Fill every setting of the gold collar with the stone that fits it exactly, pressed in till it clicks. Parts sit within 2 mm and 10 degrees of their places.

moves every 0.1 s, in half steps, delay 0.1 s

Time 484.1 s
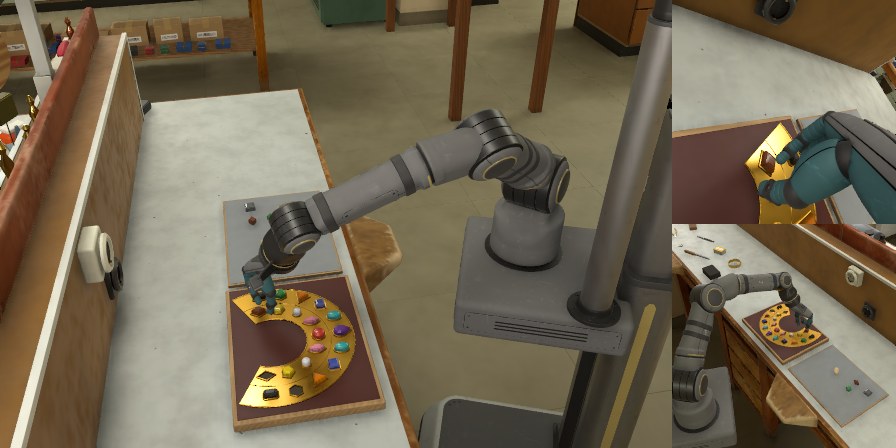C535 R467690465507600493434510574012t513521605i512557605m506535560e555621474

hold
R499500503m500501501
R498504501
R498510501
R498514501m499501501
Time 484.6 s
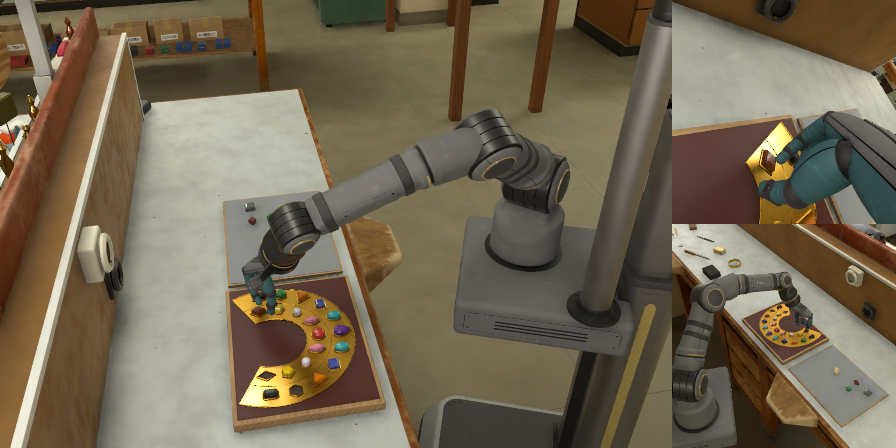C535 R467691465507599493434510574013t513521605i512557605m506536561e555621474

R499516503
R499514503
R501518502
R500520500i500501501
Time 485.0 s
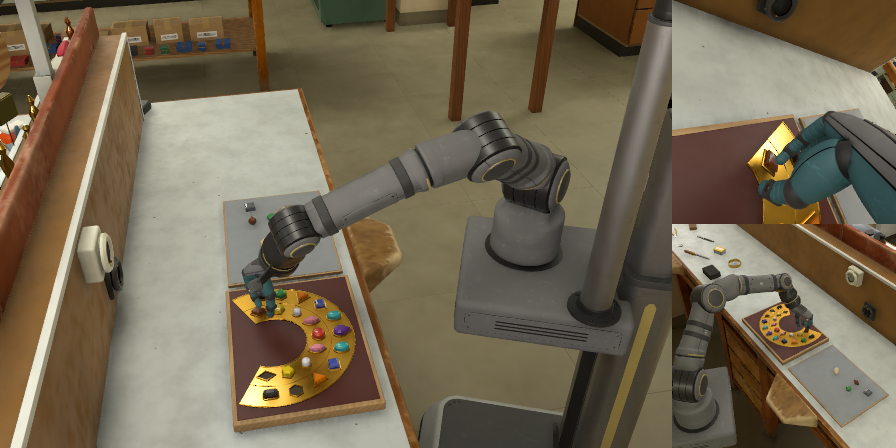C535 R466692465506600493434509575012t513521605i512556605m505536562e555622474

R500522500
hold
Ri500504501
hold
Ri500506502
hold
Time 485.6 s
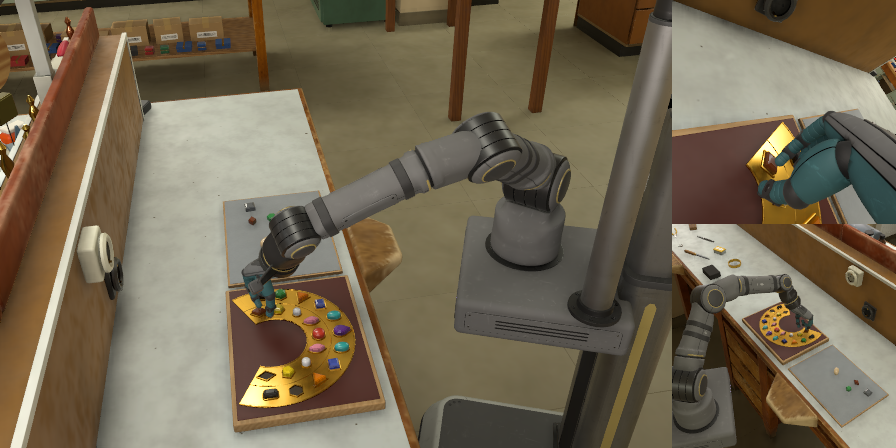C535 R466692466505600493434509575011t513521605i513554605m505536562e555622474

R501516497i500507502
R501500497i500507502
R502484499i500508502
R497478512499496498500
R495480531500492500500i500502500
R491484557501488502500i500497499
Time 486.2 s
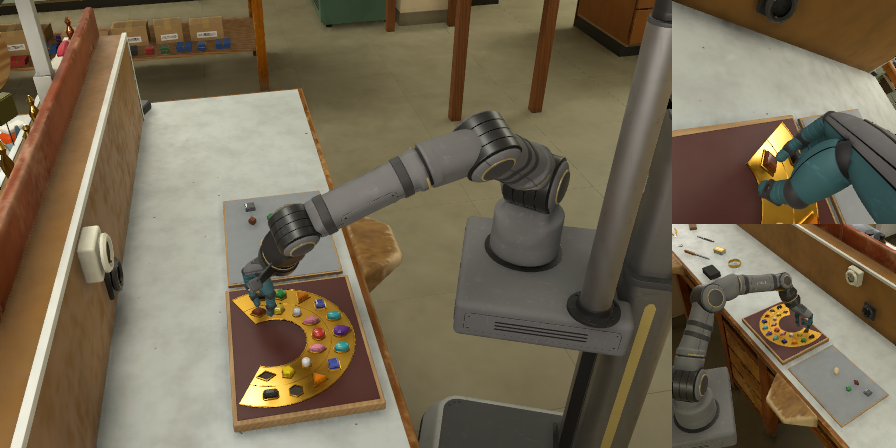C535 R466690466506600493433510574015t513521605i513561606m505537562e555620475

R488490578501484502500i500496499
R483492601502482504500
R480496618504482503500
R479498625504482503500
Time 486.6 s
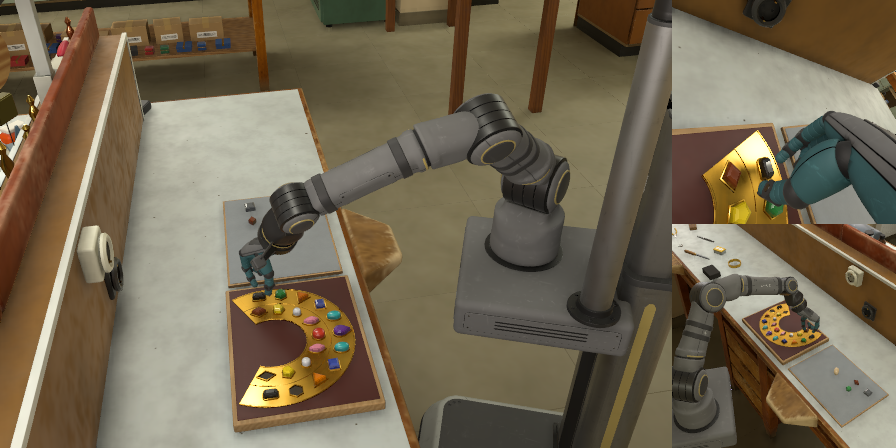C535 R464688480506600494426508567013t513521605i513558605m505537562e556614482

R478500627502482504500
R478500627502480504500
R479498629502482504500
R479498629502482504500
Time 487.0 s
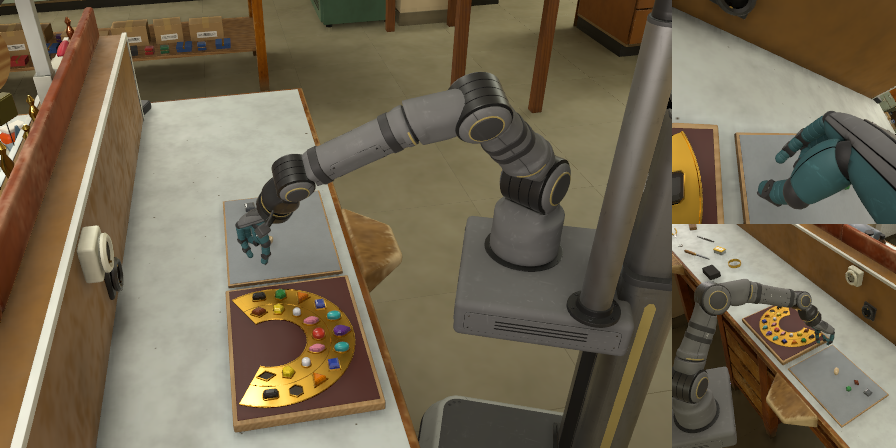C535 R459688502504600496419506558013t513521605i513558605m505537562e553611491

R479500629502482504500
R479504629503482505500
R480508626503482505500
R481512615503482505500
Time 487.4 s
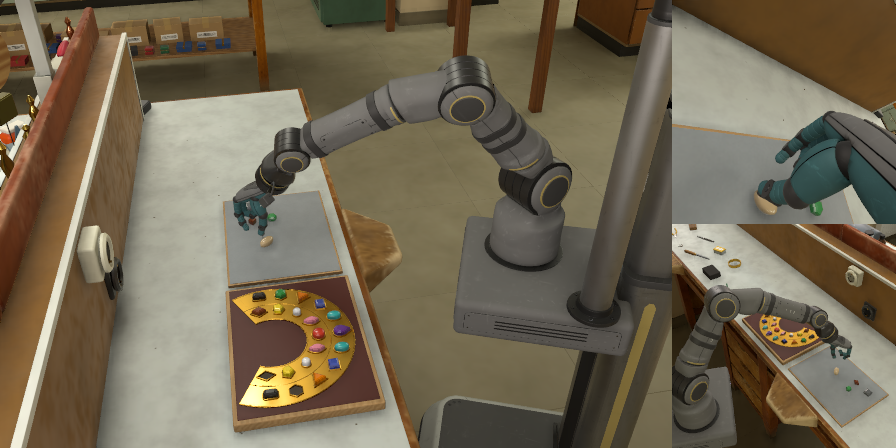C535 R456689525503600498413503549013t513521605i513558605m505537562e549610504

R483516601502482504500
R488520574502484504500
R492522550502486504500
R497514526
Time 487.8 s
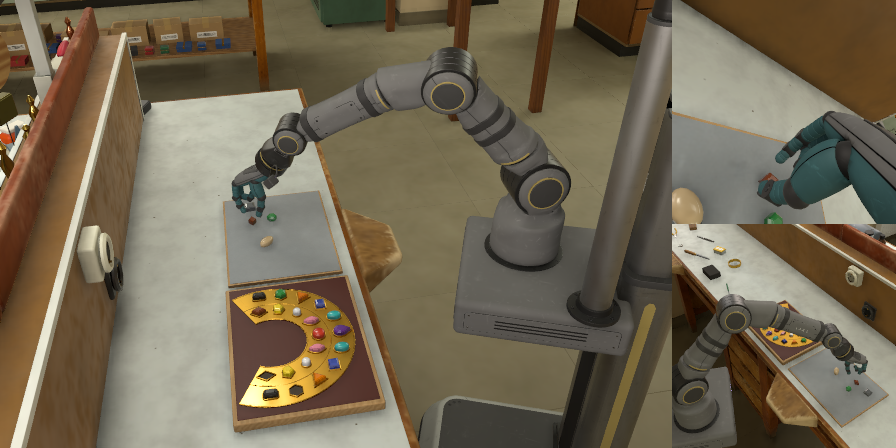C535 R453692541501600500408501540013t513521605i513558605m505537562e545611514

hold
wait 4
R500500500
hold
hold
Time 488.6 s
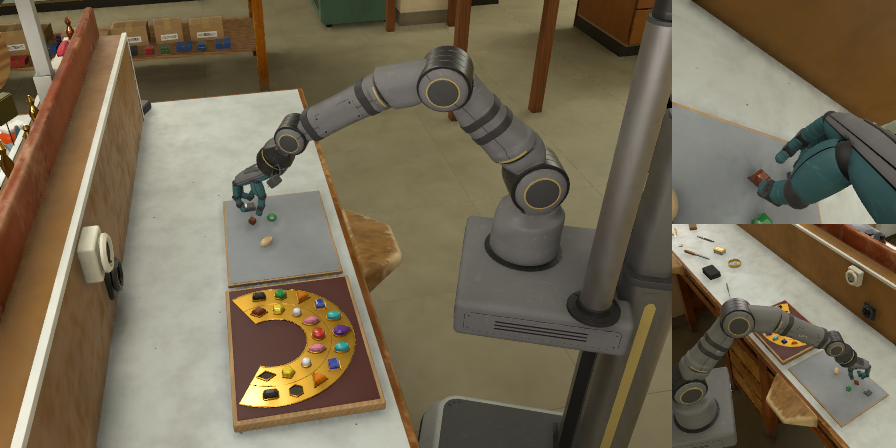C535 R452693543500600500407500537013t513521605i513558605m505537562e545612516

R500510500
R500520500
R501526502
R501526502
R501520502
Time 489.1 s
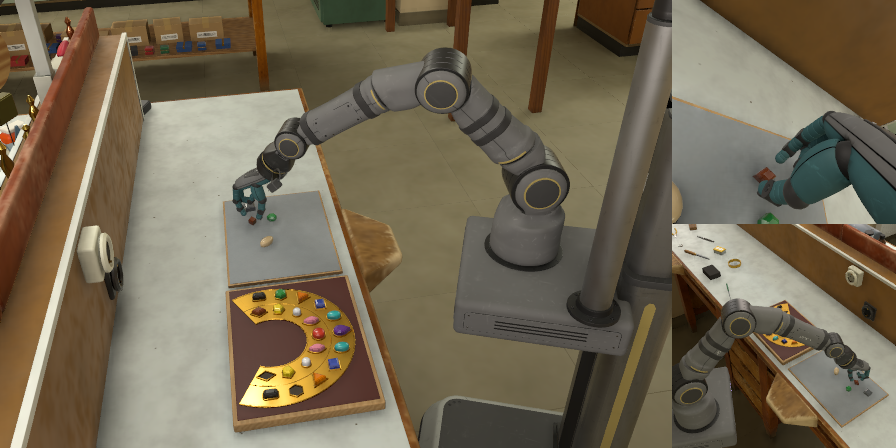C535 R452697543500600500407500537013t513521605i513558605m505537562e544613516

R500516500
hold
hold
hold
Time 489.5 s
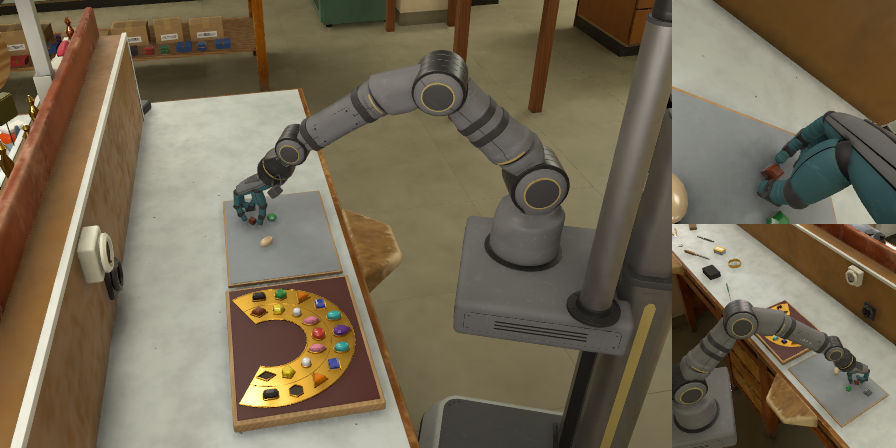C535 R452699543500600500407500537013t513521605i513558605m505537562e543614516

Rt500506500i500495500
hold
Rt500507500i500495500
Rt500507499i500494500
Rt500508499i500494500
